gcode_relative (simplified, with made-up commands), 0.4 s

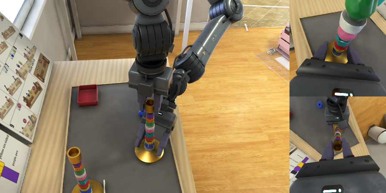R 538 -81 215, 0 0 -100, 67 74 0, 29. L 543 -85 36, 51 -63 -59, -77 -64 0, 61. Base. Camera 973 -292 738, -64 29 -71, 41 91 0

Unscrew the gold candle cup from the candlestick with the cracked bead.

T1 G91 G1 X2.2 Y-7.2 Z33.8 A0.0 B0.0 C0.0 S0.0
T2 G91 G1 X-8.9 Y10.2 Z26.1 A0.0 B0.0 C0.0 S60.0
